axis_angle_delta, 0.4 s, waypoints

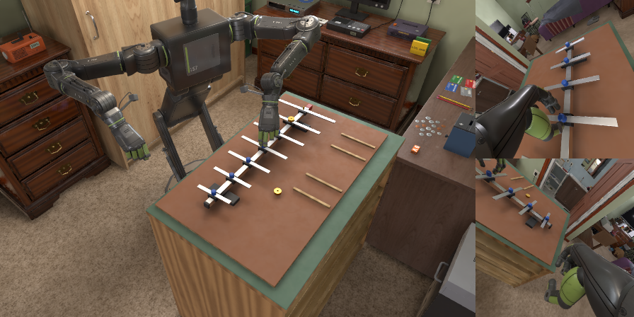R 351 -420 1013, 0 0 -100, 97 26 0, 15, tips 18 26 107, 17 68 107, 6 43 74, -10 40 66, -21 39 60. L 490 23 964, 0 0 -100, -74 67 0, 23, tips 15 -28 124, 23 -66 126, 6 -66 125, -10 -41 66, -21 -39 60. Base. Camera 1346 -650 1926, -60 39 -70, 56 83 -3

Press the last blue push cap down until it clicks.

right position: 0.0 0.0 0.0; gripper: 1.5; thumb: 0.0 0.0 0.1; index: 0.0 0.0 0.0; middle: 0.0 0.0 0.0; ring: 0.0 0.0 -0.1; little: 0.1 0.0 0.0
left position: 0.4 -0.4 -0.1; gripper: 1.1; thumb: 0.0 -0.6 0.0; index: 0.0 0.8 -0.1; middle: 0.0 0.6 0.0; little: 0.1 0.0 0.0
base: 0.0 0.0 0.0
